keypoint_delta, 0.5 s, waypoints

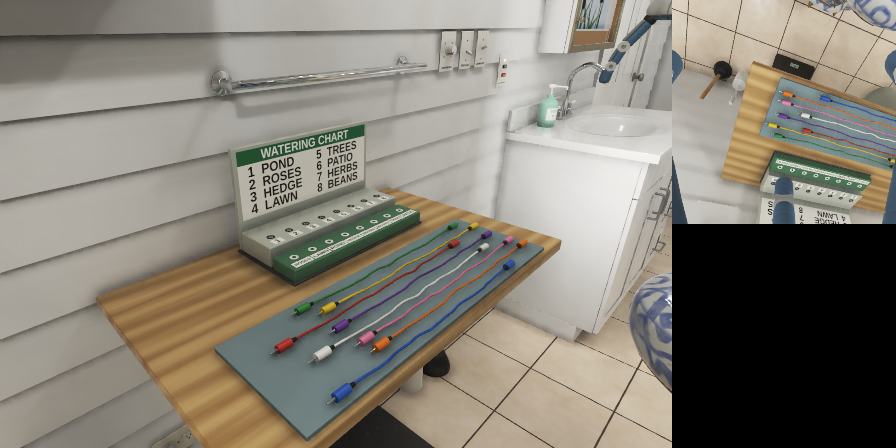R 553 80 757, 0 100 0, -83 0 -56, 142, tips 0 -82 147, 71 41 147, -71 41 147. Base. Camera 446, -1 42 91, 100 1 0

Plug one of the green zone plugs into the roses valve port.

B511522500
